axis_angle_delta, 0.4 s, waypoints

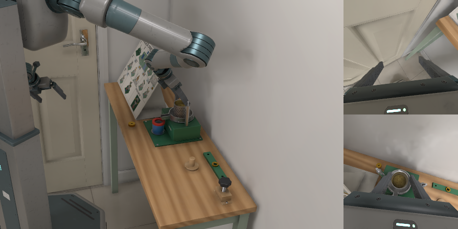R 493 -410 165, 50 -24 -83, -44 -90 -1, 66. L 317 284 -12, 58 6 -81, 47 -84 27, 128. Base. Camera -865 -1281 1059, 71 48 -52, 59 -81 5

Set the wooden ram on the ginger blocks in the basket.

right position: -3.5 0.3 4.3; rotation: 0.04 0.08 -1.00 7.0
left position: 0.0 0.0 0.0
base: 0.0 0.0 0.0
